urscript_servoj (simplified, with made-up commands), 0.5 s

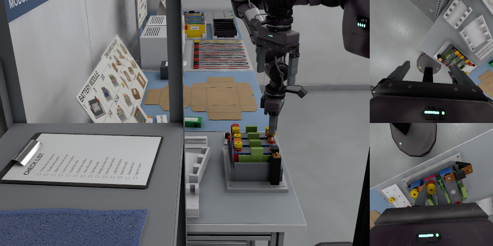R joints 77 48 -107 118 -70 -20 -151, 349 -176 163, 0 0 -100, 79 62 0, 25. L joints 121 5 -111 79 -79 34 161, 511 -6 439, 0 0 -100, 0 -100 0, 110. Torso joints 916. Base. Camera 1296 849 829, -46 -78 -42, -86 51 -2
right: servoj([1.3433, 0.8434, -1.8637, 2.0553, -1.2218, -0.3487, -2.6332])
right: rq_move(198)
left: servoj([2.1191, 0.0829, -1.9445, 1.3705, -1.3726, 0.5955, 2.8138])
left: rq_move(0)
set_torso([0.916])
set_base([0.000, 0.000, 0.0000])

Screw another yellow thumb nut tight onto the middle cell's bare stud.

right: servoj([1.3224, 0.8326, -1.8741, 2.0305, -1.1968, -0.3645, -2.6518])
right: rq_move(221)
set_base([0.000, 0.000, -0.0001])
